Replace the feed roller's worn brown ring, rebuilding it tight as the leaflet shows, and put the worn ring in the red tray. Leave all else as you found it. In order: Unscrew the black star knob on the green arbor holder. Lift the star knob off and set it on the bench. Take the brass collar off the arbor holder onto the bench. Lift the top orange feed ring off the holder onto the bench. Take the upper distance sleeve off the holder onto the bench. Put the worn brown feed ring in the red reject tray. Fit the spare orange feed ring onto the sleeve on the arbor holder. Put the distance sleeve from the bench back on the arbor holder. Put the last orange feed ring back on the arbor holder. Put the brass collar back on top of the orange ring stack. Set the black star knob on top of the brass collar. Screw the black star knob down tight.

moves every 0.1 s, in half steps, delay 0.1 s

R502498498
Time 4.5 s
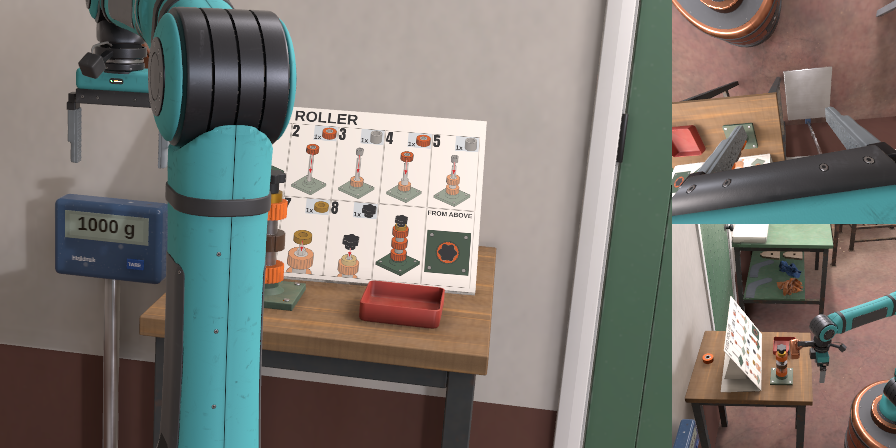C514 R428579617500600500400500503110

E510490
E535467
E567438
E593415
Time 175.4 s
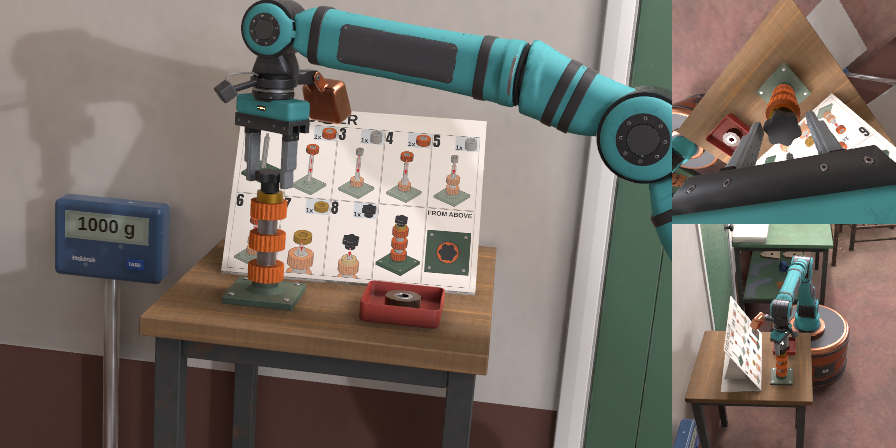C514 R478590652500600500417500555060

R503498501500348500500
R504498499500348500500
R502496500500348500500
R502496500500350502500
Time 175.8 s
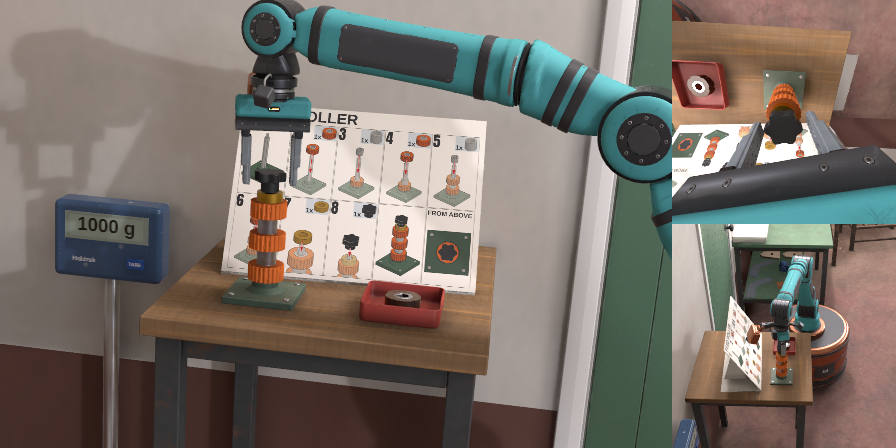C514 R478590652500600500402501478060

R504496502499350502500
R504496501499350502500
R503498500499348501500
R503498501498348501500
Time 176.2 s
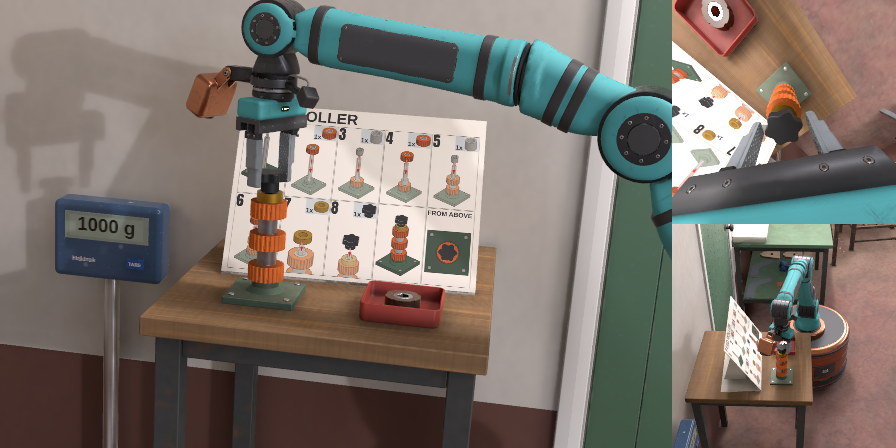C514 R478590652500600500448500415060

R503498501500348500500
R502496502500348500500
R504496500500348500500
R502496501500348500500
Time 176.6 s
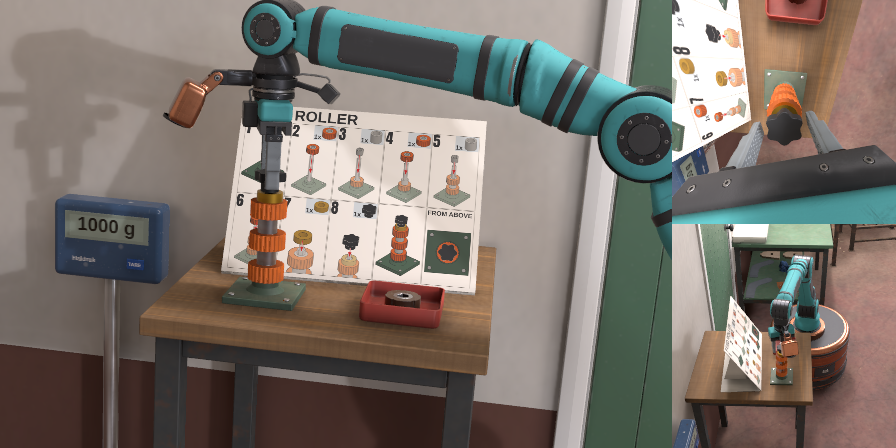C514 R478590652500600500526500403060

R503498499498348499500
R503498500498350499500
R503498500499350498500
R503496501500350500500
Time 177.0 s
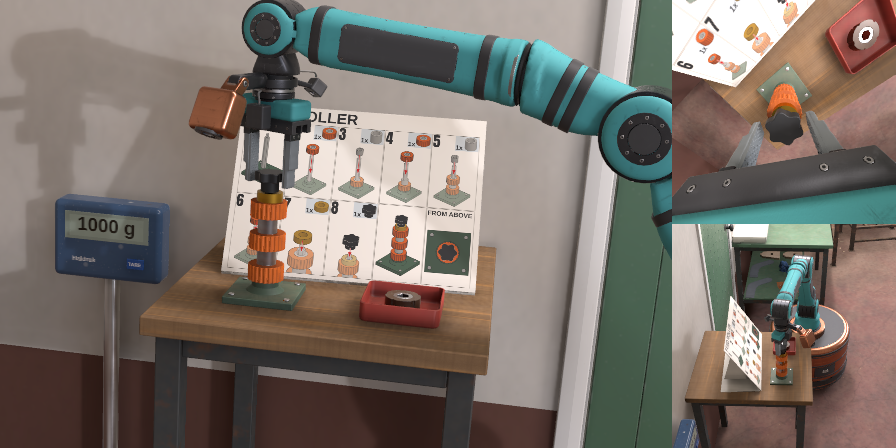C514 R478590652500600500588500452060

R503496501500348500500
R502496502500372500500
R504496500500414500500
hold
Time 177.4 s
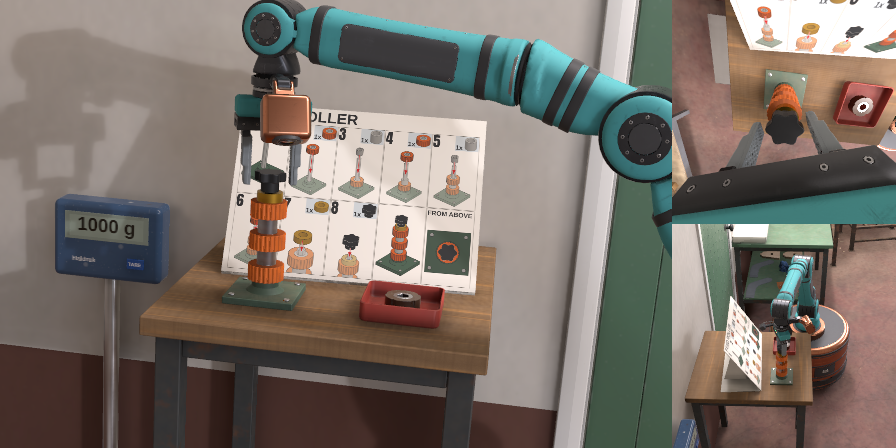C514 R478590652500600500596500528060

hold
hold
R502498501
hold
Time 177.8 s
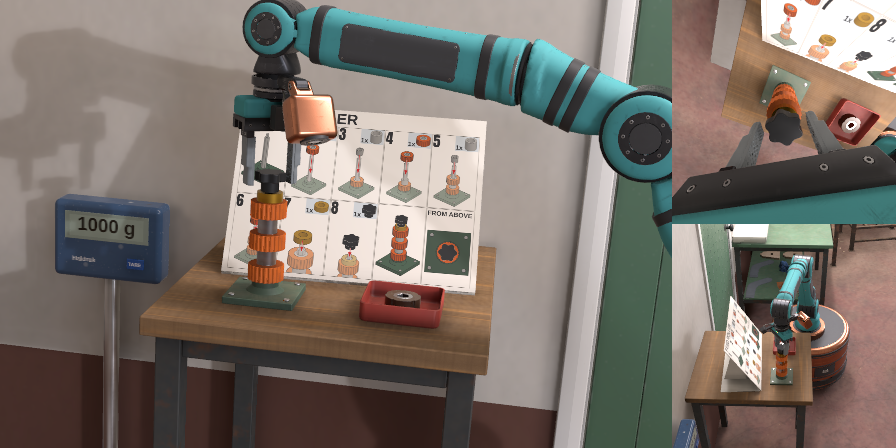C514 R478590652500600500589500546060

R502498501500500500460
R502498501500500500460
R503496499500500500460
R503496499500500500490
R503496499500500500490
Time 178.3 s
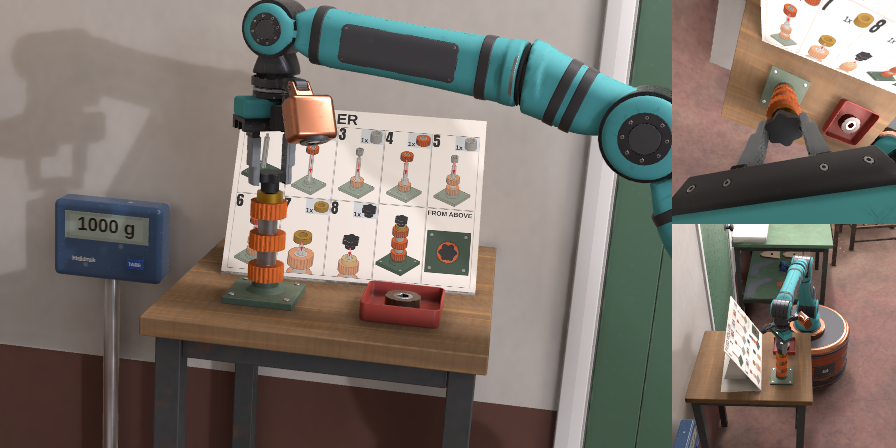C514 R478590652500600500589500546042

R503496499500500500490
R503496499500524500500
R503498499500568500500
R503498499500610500500
R503498499500638500500
R502498500500648500500
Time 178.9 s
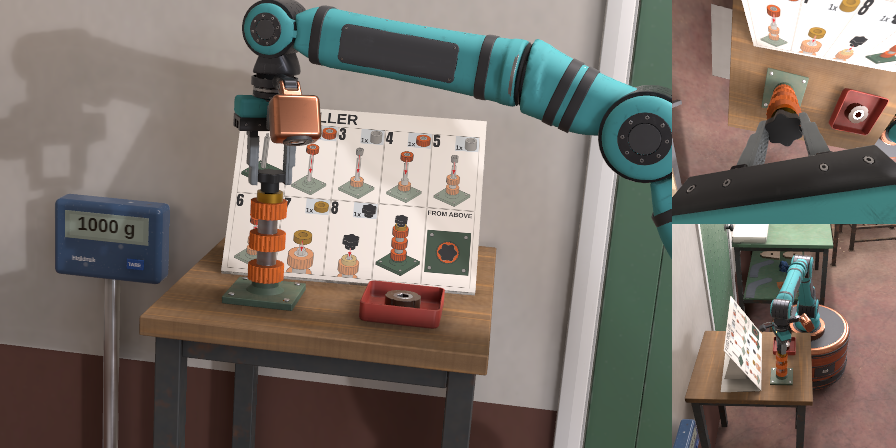C514 R479590652500600500599500513042

R500498500498652500500
R500498500498654500500
R500498500498654501500
R500498500498654501500
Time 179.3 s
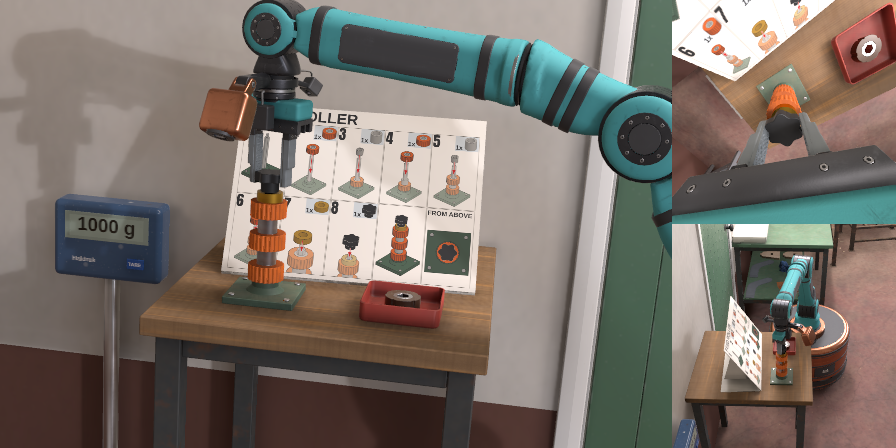C514 R479590652500600500584500446042

R500498500499654501500
R498498499499654502500
R498498499499654502500
R498500500500654502500
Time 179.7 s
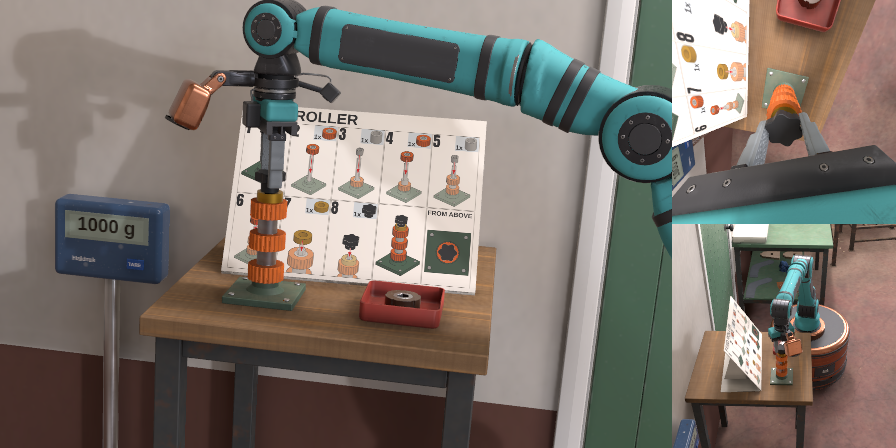C514 R479590652500600500518500402042

R498500502500654502500
R498500502500654502500
R499500503501654502500
R500500503501654502500
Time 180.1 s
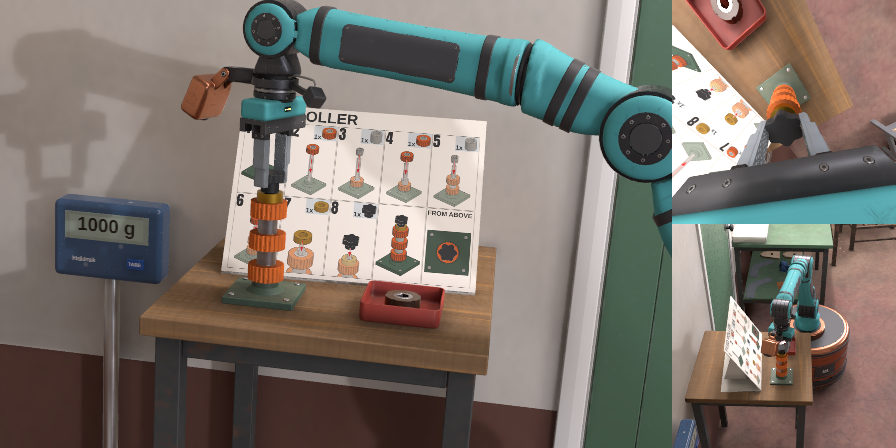C514 R479590651500600500441500419042

R499500501501654501500
R499500502500654500500
R499500502500654500500
R499500504500646500500
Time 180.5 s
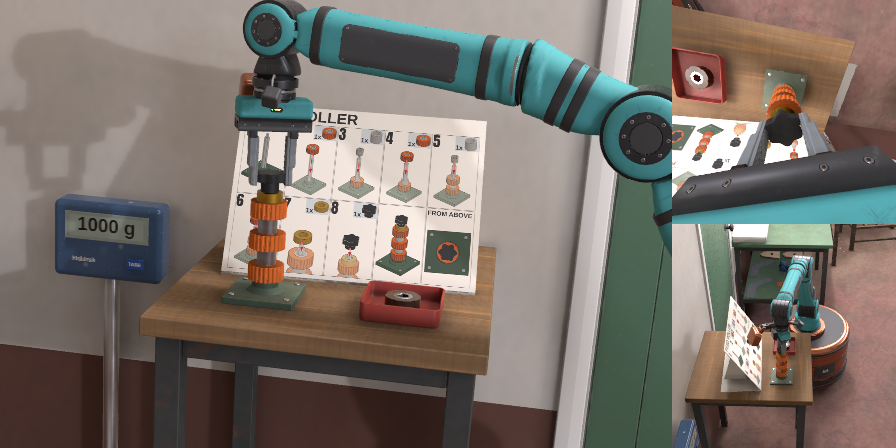C514 R479591651500600500401500487042

R500500504500630500500
R501500504500610500500
R502500504500592500500
R502500503500574500500
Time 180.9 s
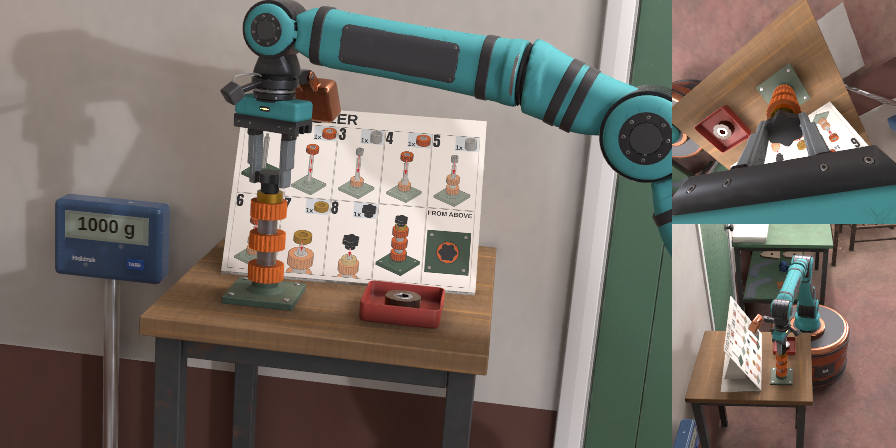C514 R478591651500600500417500555042

R501500502500560500500
R501500501500546500500
hold
hold
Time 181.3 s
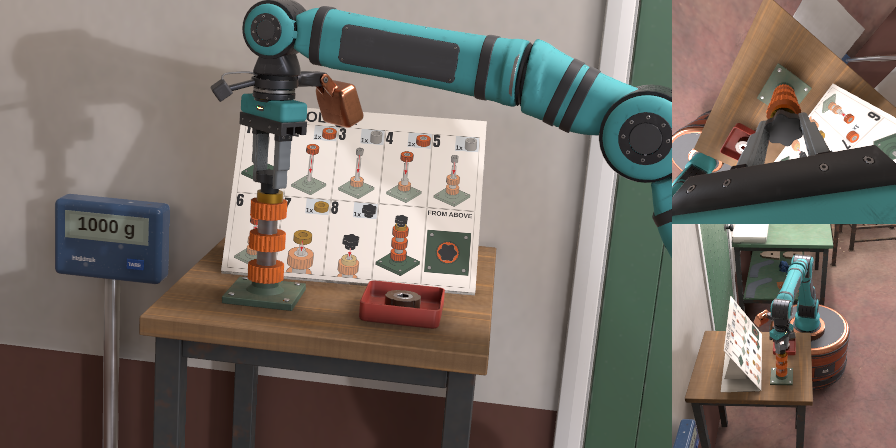C514 R478591651500600500440500580042

hold
hold
hold
R503498499500500500500
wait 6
R503496499
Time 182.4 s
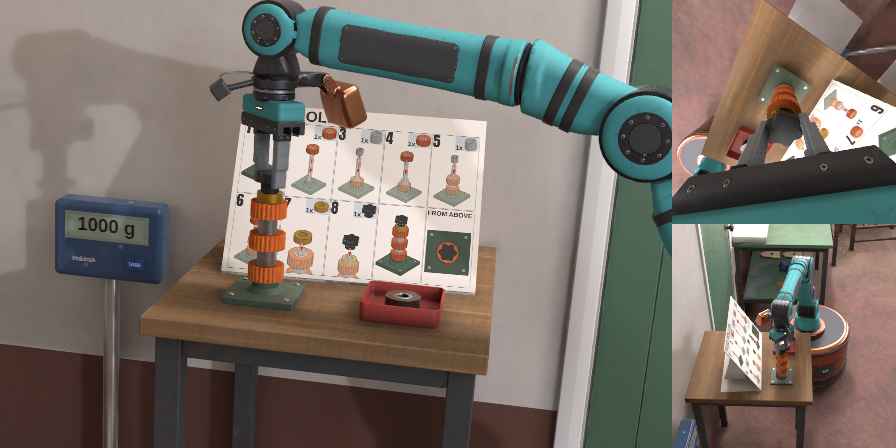C514 R478591651500600500444500583042

R503496499500500500538
hold
hold
hold
hold
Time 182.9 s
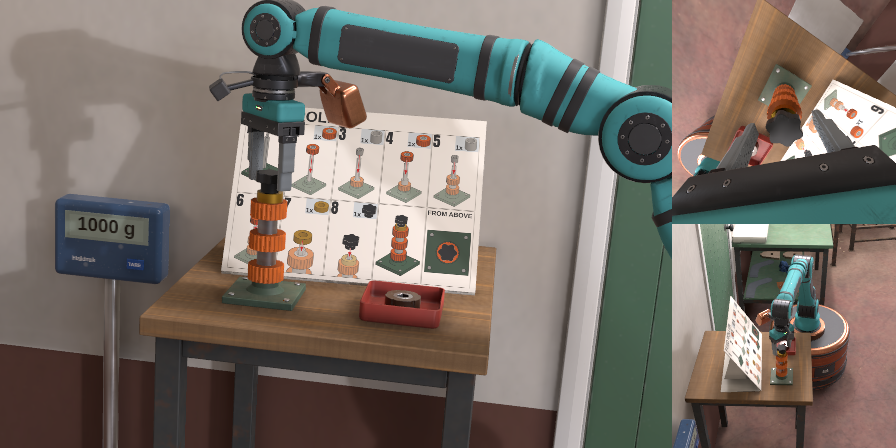C514 R478590651500600500444500583080

R503488502500502500500
R502472504500504500500
R508454503500494500500
R516438498500478500500
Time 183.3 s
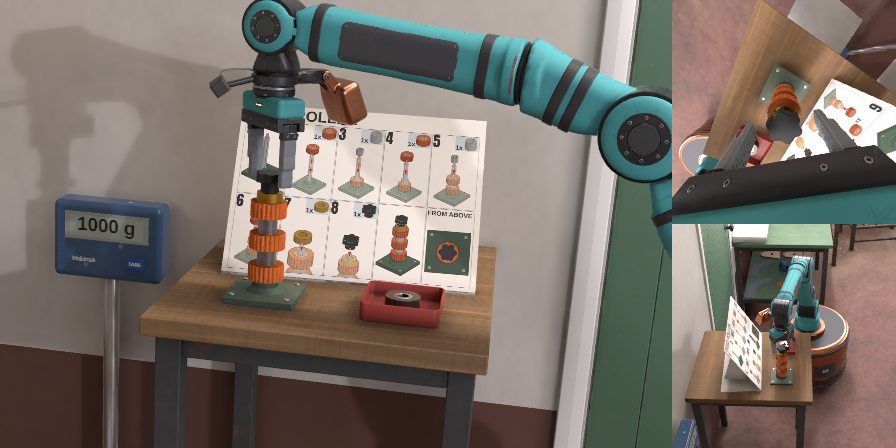C514 R478589651500600500445500583080

R527432492500456500500
R538434488500438500500
R544442487500426500500
R548450485500420500500
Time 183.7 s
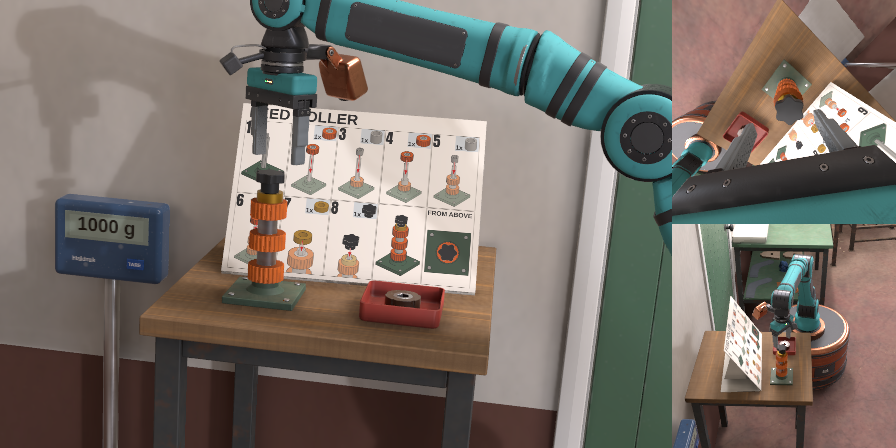C514 R482579650500600500428500569080

R548452485500416500500
R549454483500416500500
R547456486500418500500
R546460486501424502500
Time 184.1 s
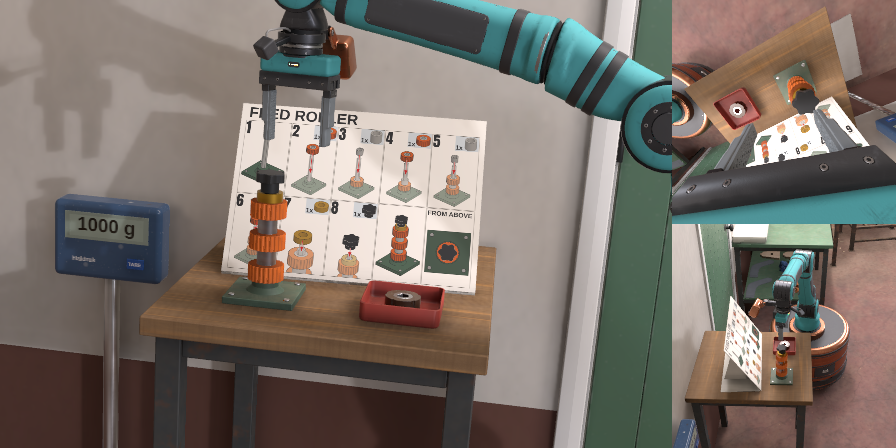C514 R490572648501600500404500526080

R538466488501438502500
R529474491500454502500
R520482495500472500500
hold
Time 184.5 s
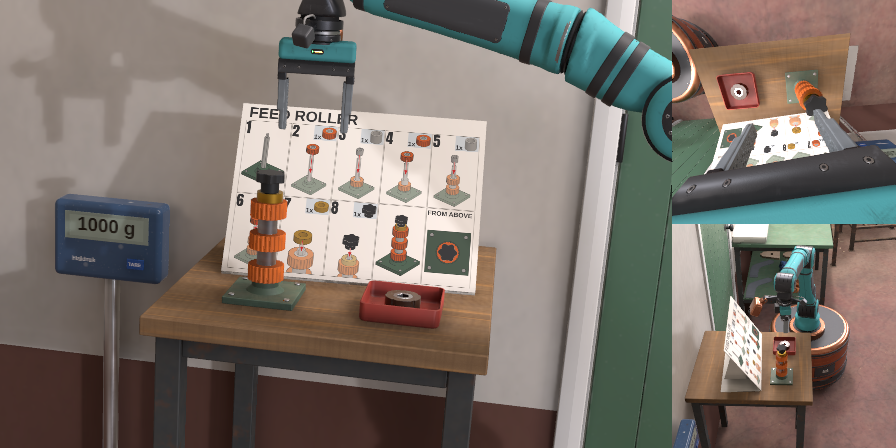C514 R494568646500600501400500499080

R506494500500494500500
hold
hold
hold
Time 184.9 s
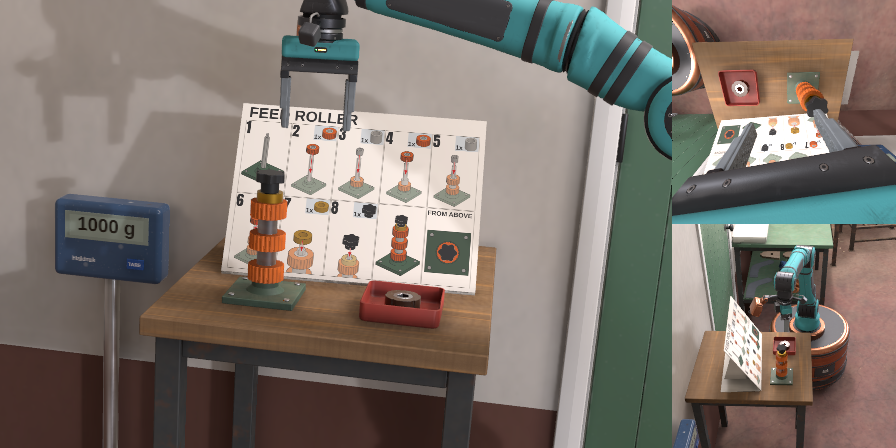C514 R495567646500600501400500495080

hold
hold
hold
R504498500
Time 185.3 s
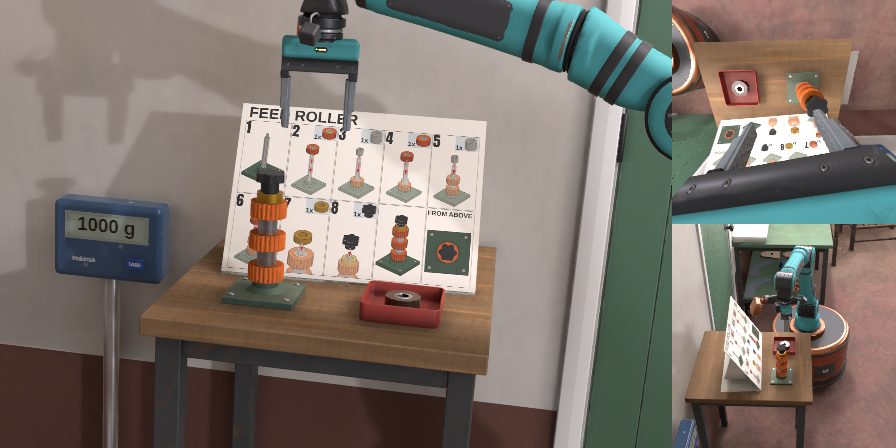C514 R495567646500600501400500495080

hold
hold
